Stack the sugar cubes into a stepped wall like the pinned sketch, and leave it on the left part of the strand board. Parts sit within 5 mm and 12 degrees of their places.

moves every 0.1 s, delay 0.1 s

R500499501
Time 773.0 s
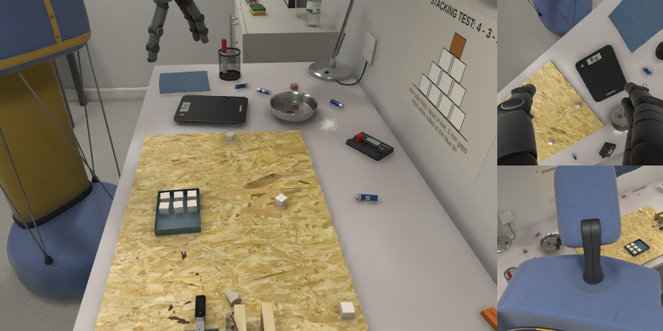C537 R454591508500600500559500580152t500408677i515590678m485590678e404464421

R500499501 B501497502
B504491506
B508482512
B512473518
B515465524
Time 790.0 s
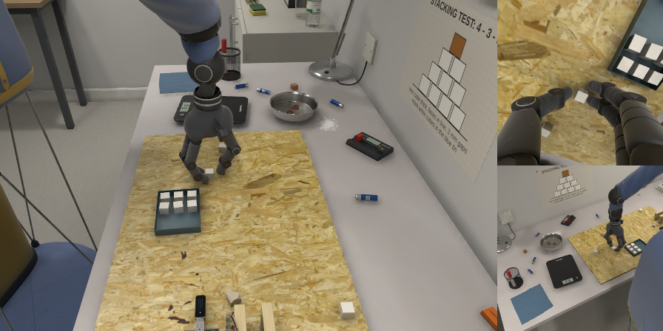C537 R479642438500600500409500458025t500475676i515523678m485524678e451490357

R508477488500504500500
R517477476500508500500
R525484467500510500500
R528493462500510500500
R530497460499510500500e493502478
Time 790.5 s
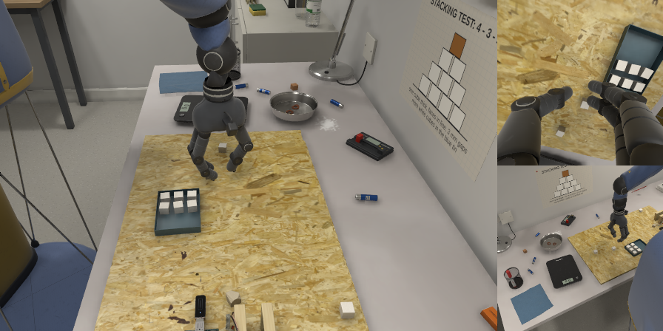C537 R488632426500600501405500469026t500475676i515523678m485524678e447483349

R529499461499510500500e494512474
R529499461499510500500e495522470
R529500459500510500500
R529499460499510499500
R528499461499510499500
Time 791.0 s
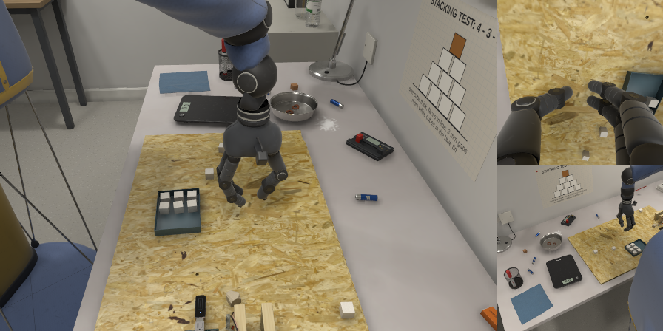C537 R504632403499600501401500488026t500475676i515523678m485524678e442489334

R528499462499510500500e497517484
R529499461499511500500e497523482
R529500460499511499500
R529500460499510499500
R529498460499510499500
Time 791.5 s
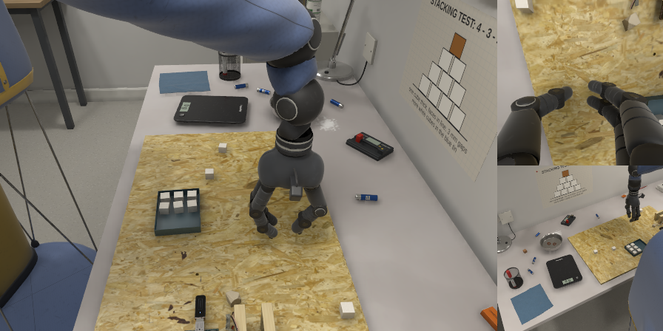C537 R520632380499600501400499508026t500475676i515523678m485524678e440497325

R529498461499510499500
R528499461500510500500
R528500461500510500500
R528499462499510499500e506523502
R526499466499509499500e506524503
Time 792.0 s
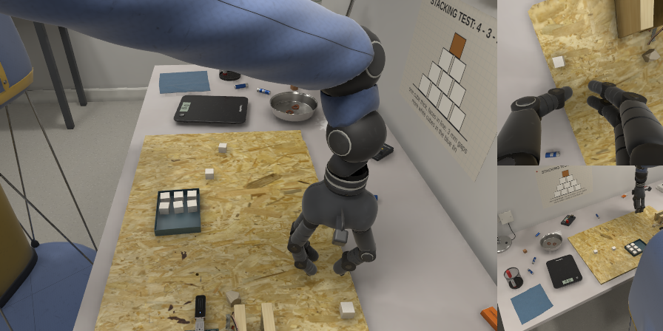C537 R536632358499600501404499527026t500475676i515523678m485524678e440502323

R519500473499507499500e507517507
R512498483499504499500
R505498493499502499500
hold
hold
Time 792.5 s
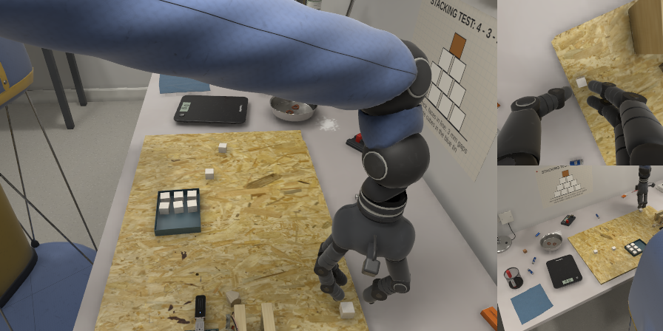C537 R544632347500600501406500535026t500475676i515523678m485524678e442508324

R499505501499500500500
R498512501
R498516502
R499516501t500503500i500496500m500497500
R499514501t500504500m500491500
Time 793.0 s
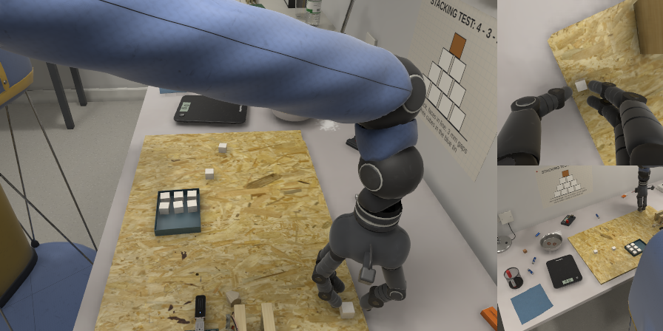C537 R544638347500600500406500535026t500475676i515523678m485524678e443511325

R499510501t500504500i500495500m500496500
R499504501t500504500i500495500m500496500
R499501501t500504500i500495500m500497500
Rt500504500i500500501
Rt500501499i500498499m500499500
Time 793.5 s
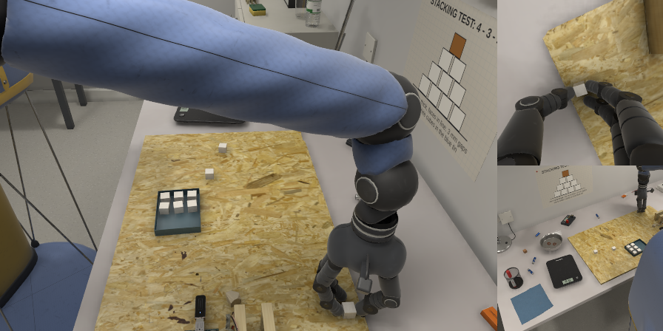C537 R544642347500600500406500535014t500480677i515518678m485516678e444515325

Rt500504498i500496498m500499499
Ri500495498m500498499
R499497501t500505498i500494498
R499489501
R497479504t500504499m500499500
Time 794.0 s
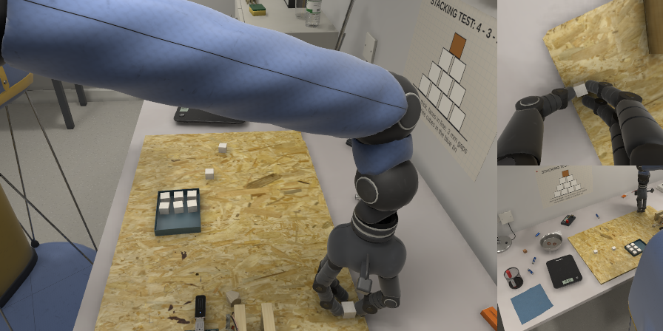C537 R544642347500600500406500535012t500482676i515518678m485514677e444515325

R490474515
R481476528
R474485538
R471492544e498492499
R470498545500499501500
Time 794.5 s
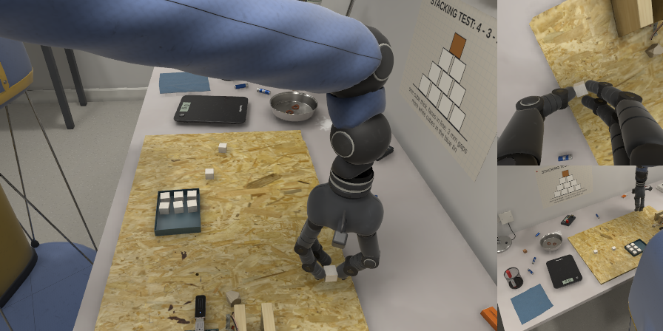C537 R535632360501600500407501536011t500482676i515518678m485513677e440507321

R470498546
R470498546
R469498546
R469498545501499500500
R469498545e505500509
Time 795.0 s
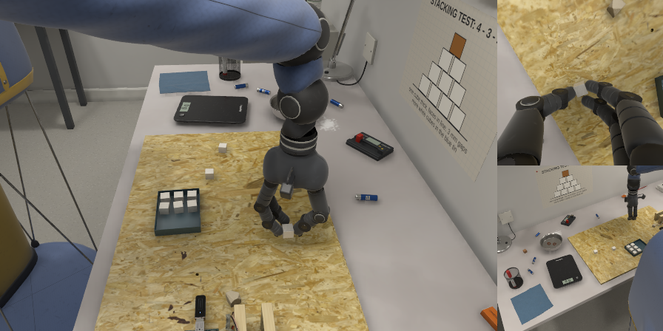C537 R519632385500600500406501535011t500482676i515518678m485513677e440505322

R470498545
R470498546
R470498545500499501500
R470498544
R469499545
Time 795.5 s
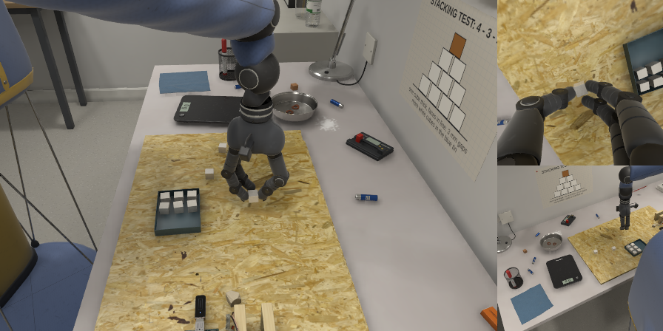C537 R503632410500600500406501533011t500482676i515518678m485513677e443504328

R470499546e511503522
R469499546e511502524
R470498545500499500500e511503525
R471498544e511505526
R473498541e510505525
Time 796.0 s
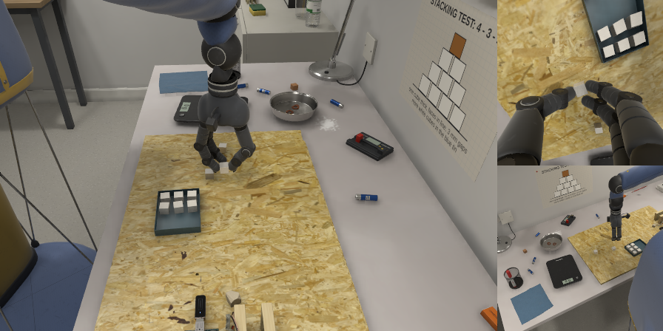C537 R487632435501600500406501533011t500482676i515518678m485513677e449505341

R478499531e507504518
R486499521
R492499511
R497499504
hold
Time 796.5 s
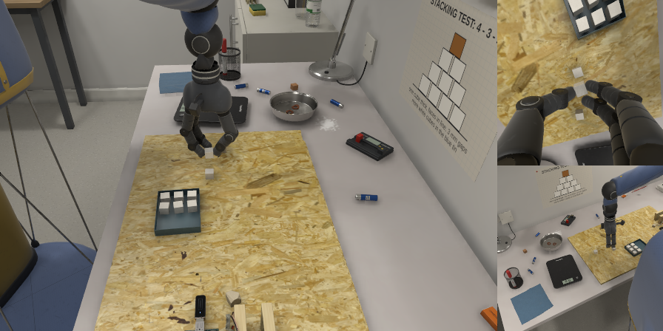C537 R478632447500600500405500533011t500482676i515518678m485513677e453506351

hold
R498508502501499500500
R498517503501498500500
R498520501
R499518500
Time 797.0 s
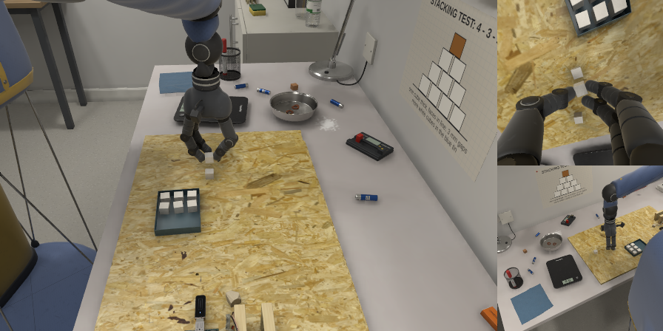C537 R478637447500600501405500531011t500482676i515518678m485513677e454509350

R499513499
R499508500t500503500i500495499
R499504501t500501500i500498500
R499501501499500500500t500499500i500501500m500501500
Rt500498499i500502499m500503500
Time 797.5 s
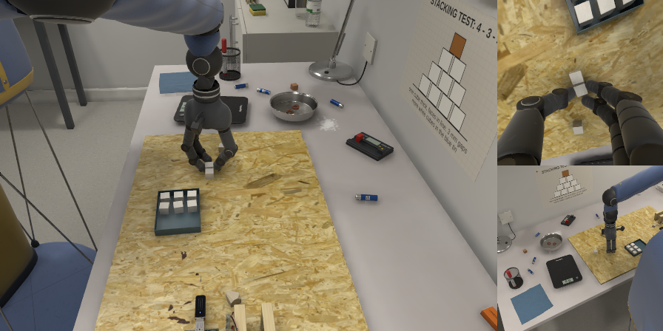C537 R478643447500600501405500531012t500481676i515518679m485513677e454514351

Rt500497499i500503499m500504500
Rt500496500i500504500m500505500
Rt500496500i500504500m500507500
R500498501t500497501m500506501
R500490501
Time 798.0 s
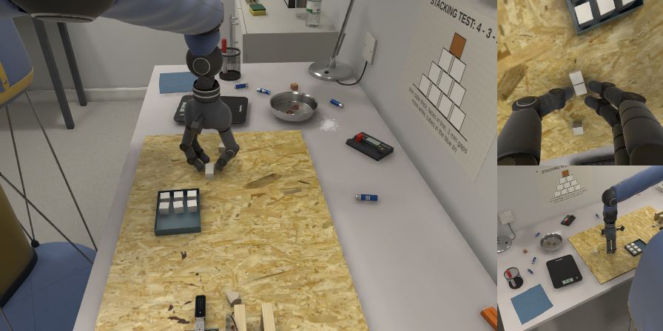C537 R478643447500600500405500531023t500476676i515523678m485520677e454514351

R500480504500501500500m500502501
R504476516500504500500e502487513
R510477531500506500500m500501500e506489527
R513484541500508500500e508495535
R513493542500508500500
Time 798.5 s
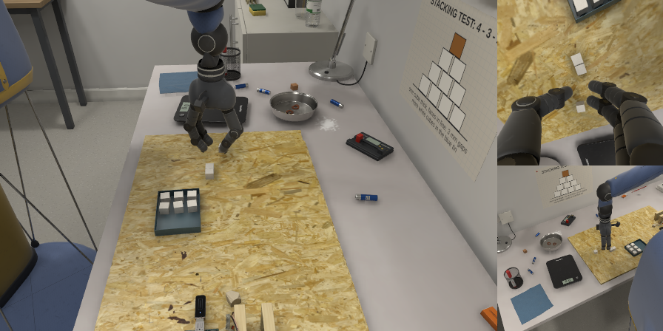C537 R481633456500600500407500537026t500475677i515524678m485523678e455508357

R510497535500506500500
R507499523500504500500e504498526
R503499512e501492514
Re500496504
R499499500500500499500
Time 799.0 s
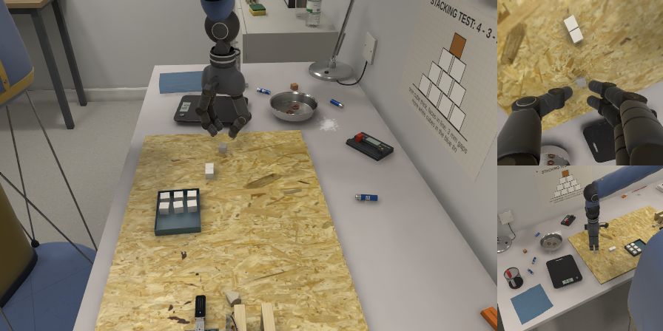C537 R486632469499600500411499545026t500475677i515524678m485524678e458506372

R499499500
hold
R499500501
R499505501
R499512501500501500500
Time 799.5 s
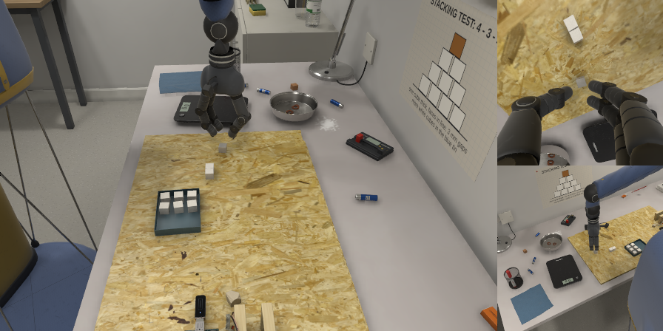C537 R486632469500600500411500545026t500475677i515524678m485524678e458506372

R499516502
R499517502t500504500i500496500m500496500
R499514501t500505500
R499511501t500505500i500495500m500496500
R499506501t500505500i500495500m500496500
